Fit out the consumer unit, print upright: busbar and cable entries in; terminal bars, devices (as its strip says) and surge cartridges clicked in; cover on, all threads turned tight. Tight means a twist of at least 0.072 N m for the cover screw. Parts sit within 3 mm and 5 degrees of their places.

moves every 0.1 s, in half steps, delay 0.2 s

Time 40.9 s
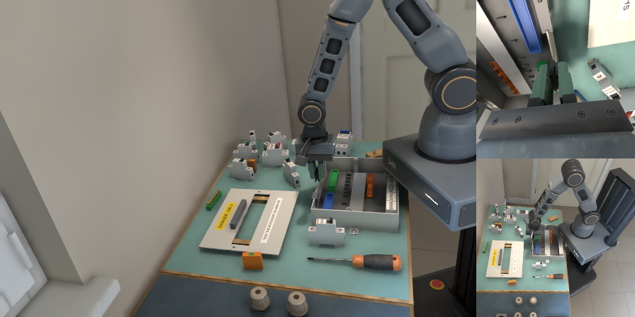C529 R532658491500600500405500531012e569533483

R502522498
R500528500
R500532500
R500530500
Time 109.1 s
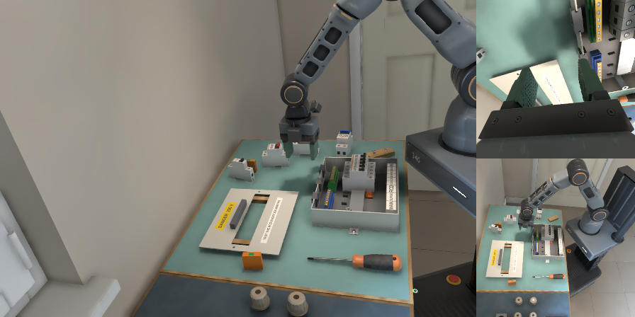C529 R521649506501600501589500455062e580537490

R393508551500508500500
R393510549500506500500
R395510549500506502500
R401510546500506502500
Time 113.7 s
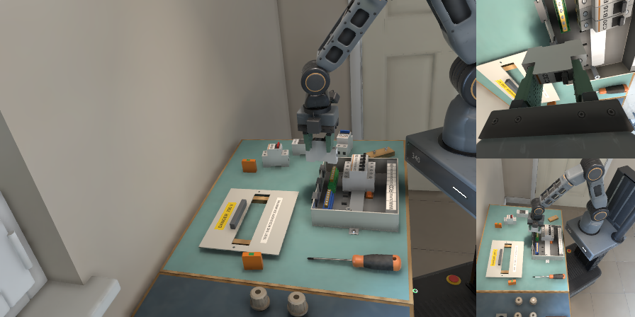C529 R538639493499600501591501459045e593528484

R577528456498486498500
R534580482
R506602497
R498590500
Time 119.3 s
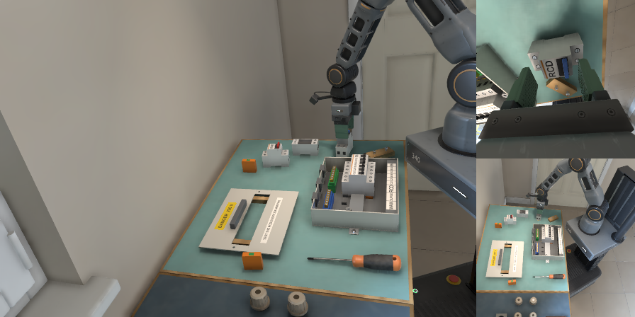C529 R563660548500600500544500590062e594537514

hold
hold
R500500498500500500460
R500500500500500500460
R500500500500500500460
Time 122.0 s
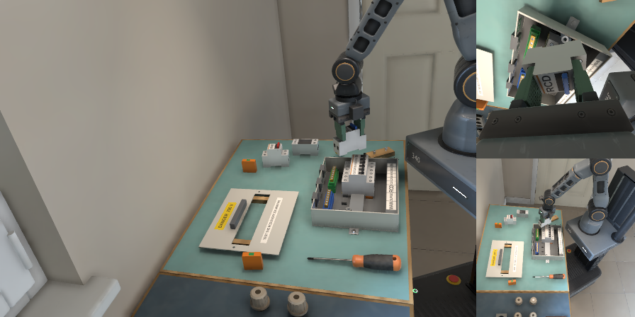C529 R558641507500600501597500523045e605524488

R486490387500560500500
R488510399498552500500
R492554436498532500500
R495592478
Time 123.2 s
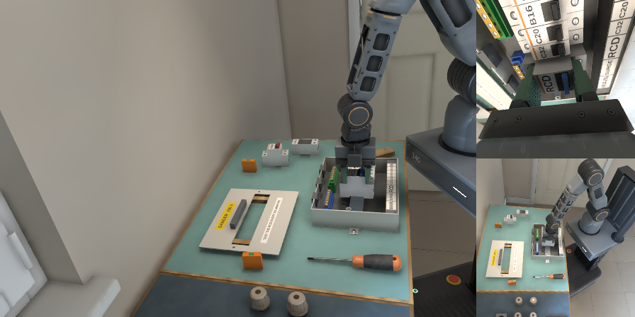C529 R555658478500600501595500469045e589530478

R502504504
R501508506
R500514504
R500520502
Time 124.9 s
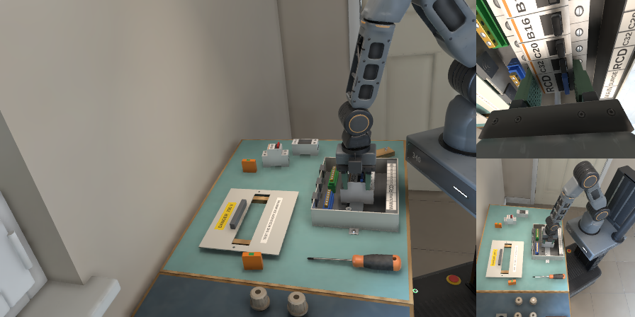C529 R555663479500600500595500470045e584533478

hold
hold
R498496498500500500510
hold
hold
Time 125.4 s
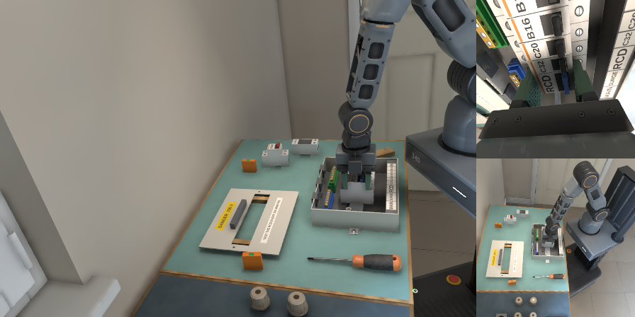C529 R555663479500600500595500470045e584533478

hold
hold
hold
R500468502
R497440510500502500539
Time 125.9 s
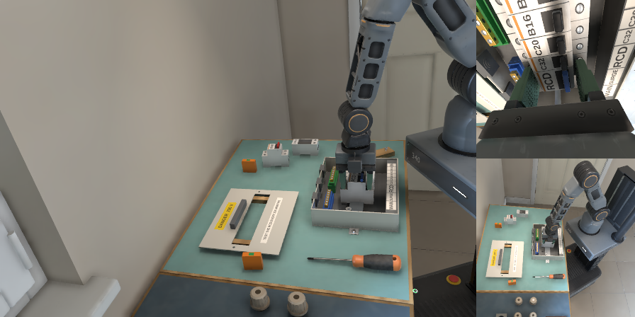C529 R555662479500600500595500470055e584533478

R488444548500506500500
R474466586500510500500
R464486605500510500500
R465500611500508500500
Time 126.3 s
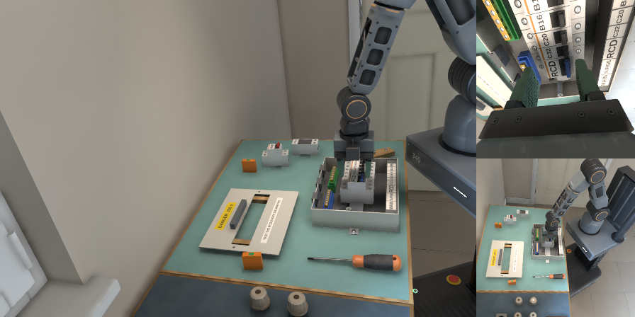C529 R554653483500600501595500468055e593528480

R463510613500506500500
R463514613500504500500
R465516613
R465518613502498500500
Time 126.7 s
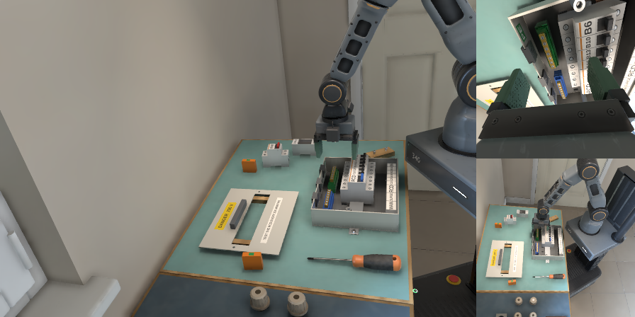C529 R547652506500600500593500462091e590531491

R463520611502496500500
R463522611500494500500
R465522611500492500500
R468522605502490500500
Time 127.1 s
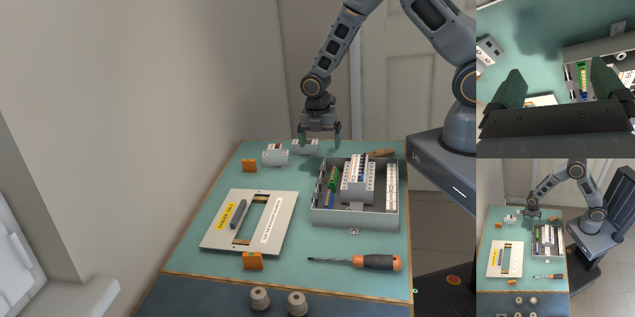C529 R539655530500600500593500463094e584538503

R472520586502490502500
R479516561
R490508533500496500500
hold
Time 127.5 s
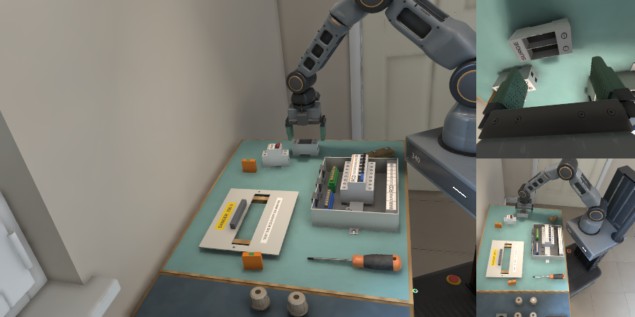C529 R533660551500600500595500469094e579549515

hold
hold
hold
hold
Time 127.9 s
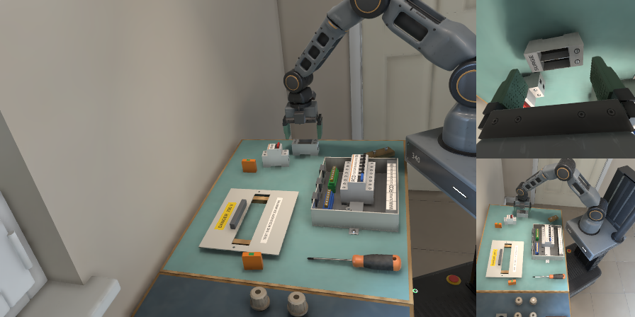C529 R532661555500600500596500471094e578551517

R500516504502502500500
R501532508
R501546506
R500546502
R500530500
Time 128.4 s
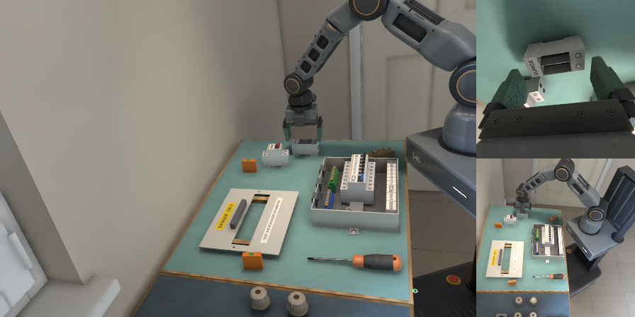C529 R532664556500600500595500470094e577553518

R500510500500500502500
hold
R502500500500500500460
R500500500500500500460
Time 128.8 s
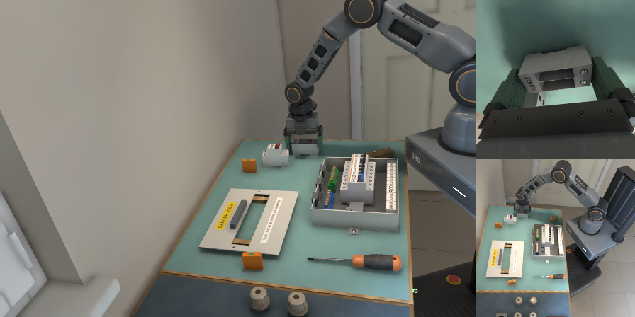C529 R532670556500600500595500470094e575557520

R500500500500500500460
hold
R500500500500500500460
R500500500500500500490
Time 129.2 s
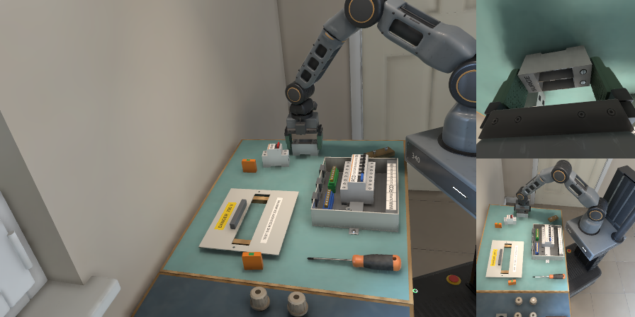C529 R532670556500600500595500470086e575557520

R500500500500500500490
R500500500500500500490
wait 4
R502476484500502500500
R508452465500504500500
R516444434500508500500
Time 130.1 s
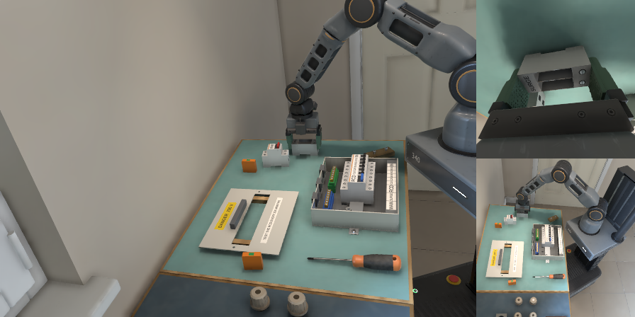C529 R532670556500600500595500470083e575557520

R523450407500510500500
R525456392500510500500
R527460390500508498500
R527462390498506498500
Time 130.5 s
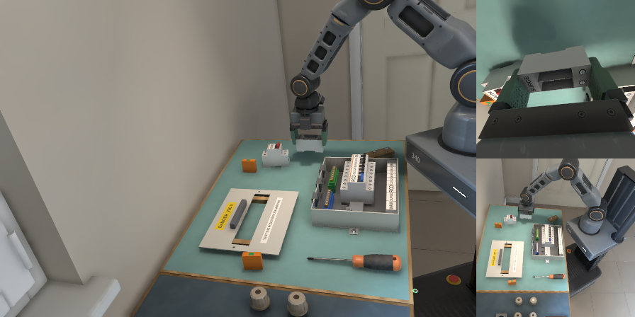C529 R535659540499600501593501464083e580546511

R526464386498504498500
R526466386
R526466386
R527468388
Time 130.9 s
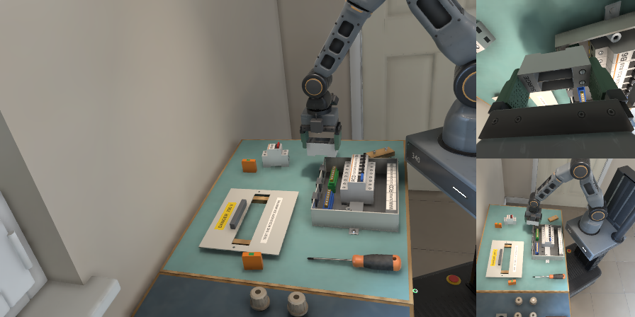C529 R541651517500600501592500460083e586535497

R529470388498496500500
R528474386500492500500
R526476386500490500500
R525488388498490500500
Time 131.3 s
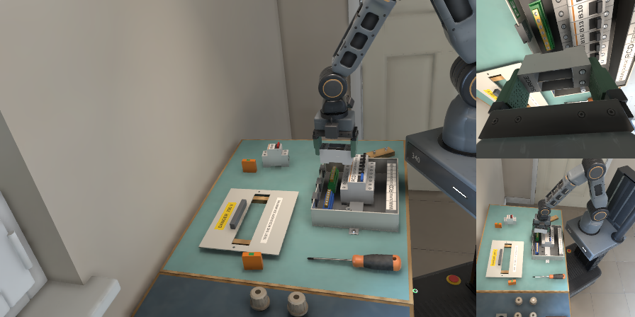C529 R547644492500600501593501462083e596527484

R524506398498490498500
R514552436
R503592477
R498598498498498500500
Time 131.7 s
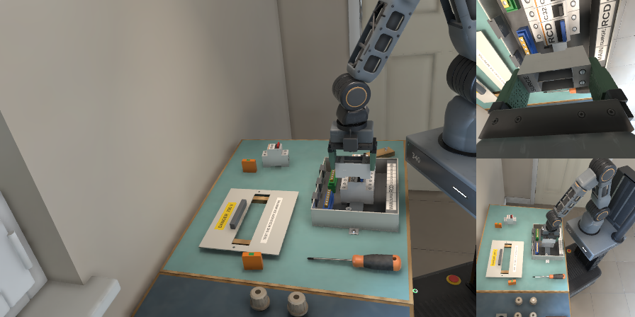C529 R552644470500600501595500469083e601525476

R500576500
R502542500500500502500
hold
hold
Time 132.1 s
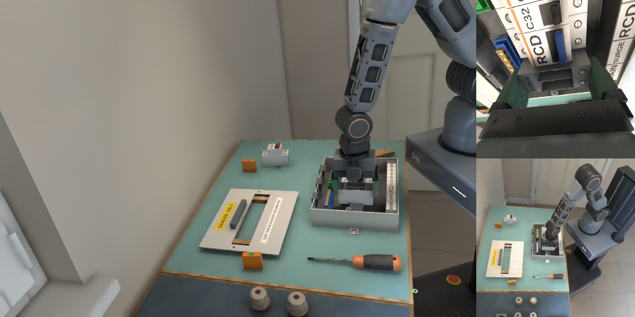C529 R552662469500600500595500469083e585533473

hold
R500502504
R501506506
R503510506
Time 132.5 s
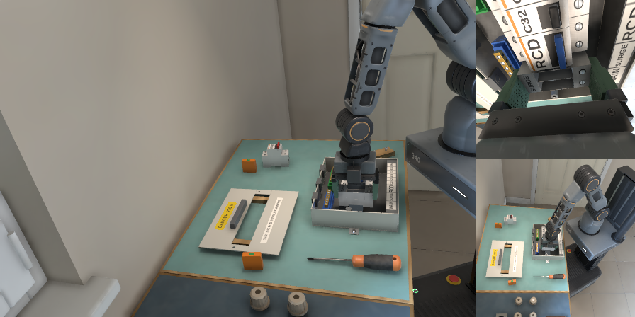C529 R552663469500600500595500469083e583534473

R502512504
R500516502
R500520502
R500520500
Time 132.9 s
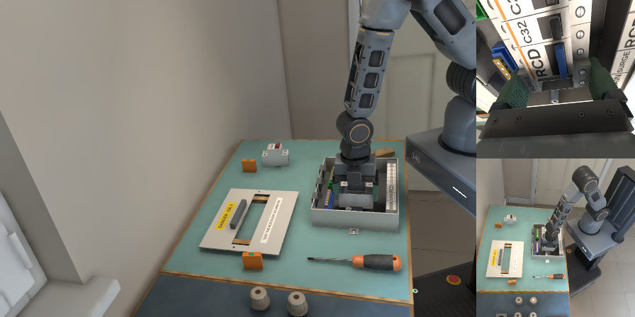C529 R552665470500600500595500469083e581535473

R500516500
R500516500
R500522500
hold
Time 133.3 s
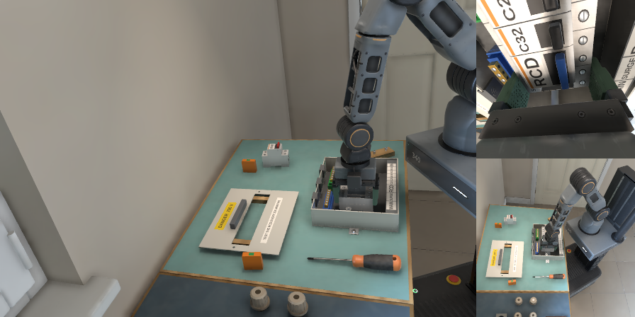C529 R552668470499600500595501469083e578537473

hold
R500508500
R500498500
R500494500
hold
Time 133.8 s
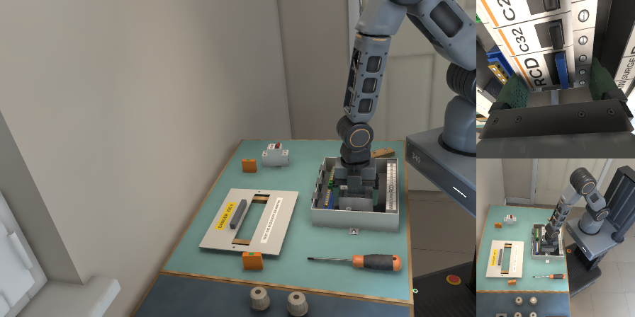C529 R552668470500600500595501469083e579537473

hold
R500494500500500500510
R500494500500500500509
hold
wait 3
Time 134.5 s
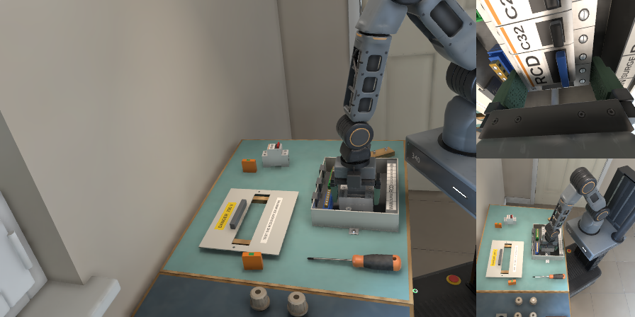C529 R552667470499600500595501469093e579537473

hold
hold
R500466500
R498430502500500500469
R492412515500502500500
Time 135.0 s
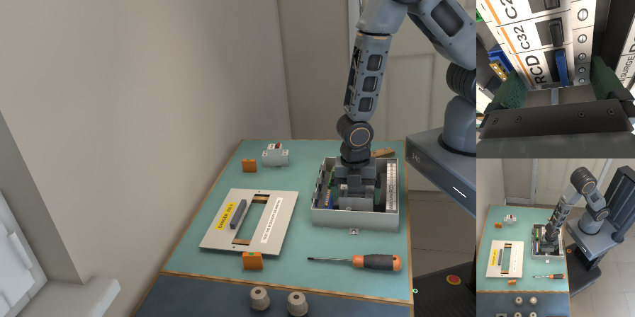C529 R552667470500600500595500469092e579537473

R480418531500504500500
R459446559500506500500
R444478587500506498500
R436498601500506498500
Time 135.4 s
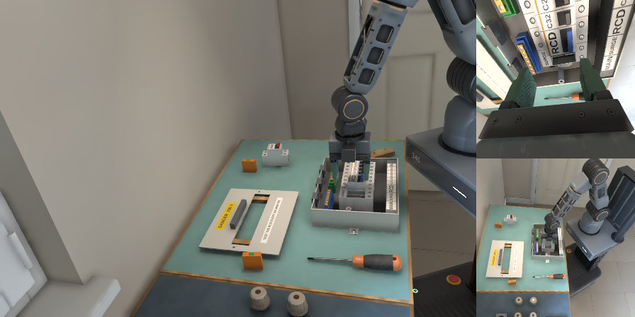C529 R549649475499600500595501468061e594528476

R434504603
R436506603
R436508601502496500500
R434510601502494500500
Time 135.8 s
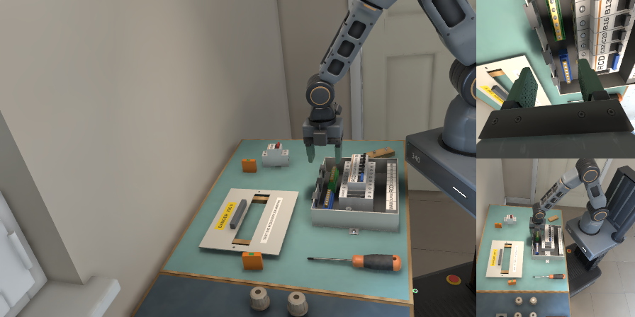C529 R536648496500600500593500464061e588531484

R434510603500492502500
R434510603500492502500
R436512601500490500500
R436512601502488500500
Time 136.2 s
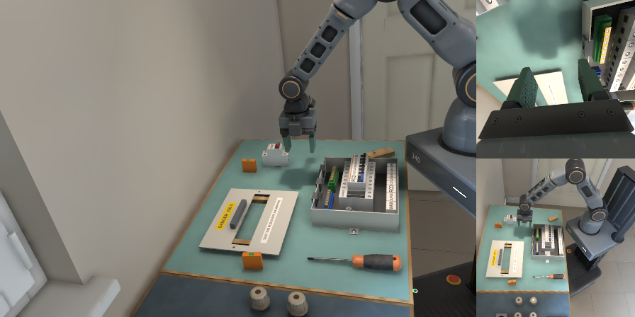C529 R523650517500600499595500469061e580539495

R439512596502488502500
R451510579500488502500
R463510559500490500500
R480506531
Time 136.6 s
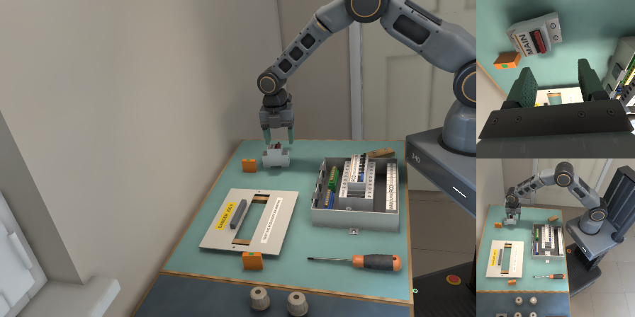C529 R510652538500600500597500476061e571551505

R493502511
hold
hold
R498528500
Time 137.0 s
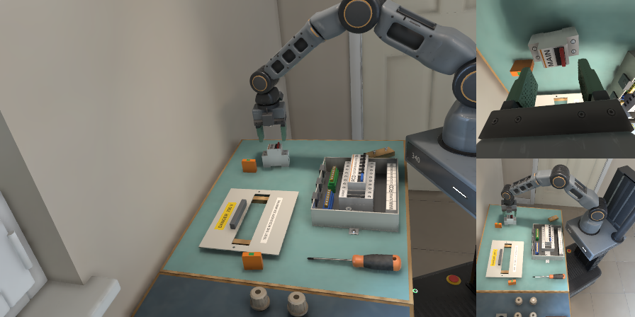C529 R506652544500600500598500480061e569557509

R498554502
R500564504500500502500
R500552504
R500530502
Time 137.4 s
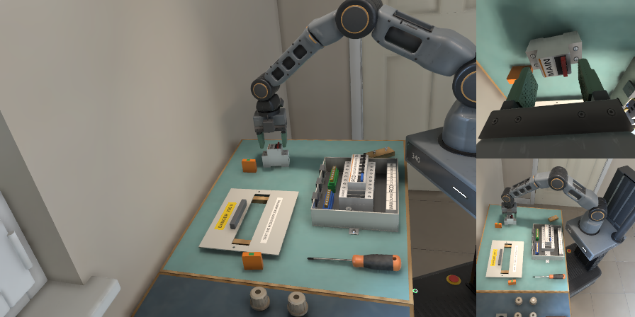C529 R506660544500600500598500480061e567560510

hold
hold
R502500500500500500460
R502500500500500500460
R500500500500500500460
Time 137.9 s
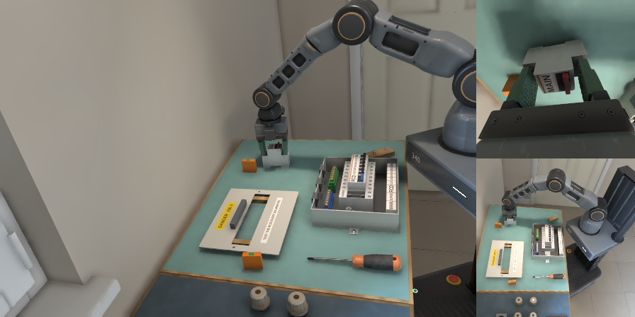C529 R506665544499600500598501480061e565564512

hold
R500500500500500500460
R500500500500500500460
R500500500500500500490
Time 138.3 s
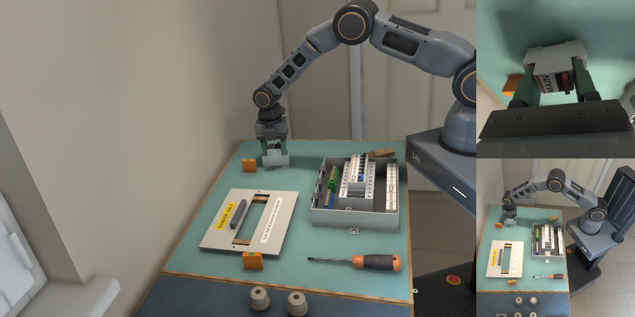C529 R506665544499600500598501480045e565564512

R500500500500500500490
R500500500500500500490
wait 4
R508476485500502500500
R518452466500506500500
R532442436502510500500
R547450410500512500500
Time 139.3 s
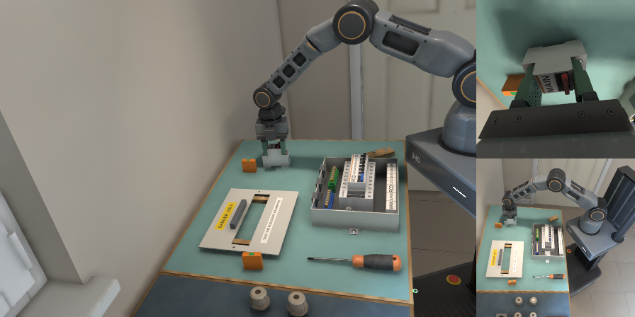C529 R507664543500600500598500479045e566562511

R554458397500512498500
R556462396500512498500
R556466394500510500500
R558466394498508500500
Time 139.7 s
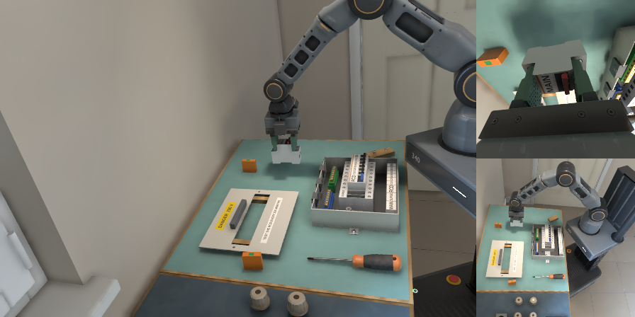C529 R515653526499600501596501471045e573546501

R557468392498506498500
R556472394500506498500
R555476392
R557478392
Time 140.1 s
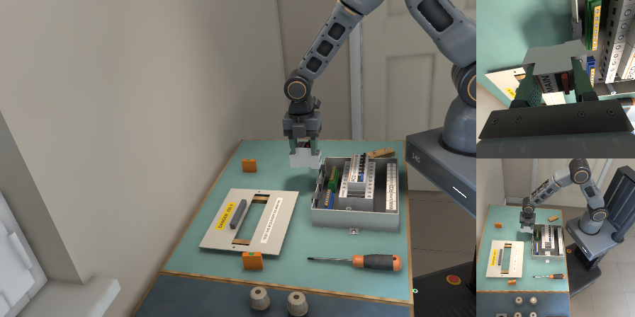C529 R527646504499600500594501466045e583535489

R557480390498498500500
R557486390498494500500
R557500392498492498500
R551518403500492498500
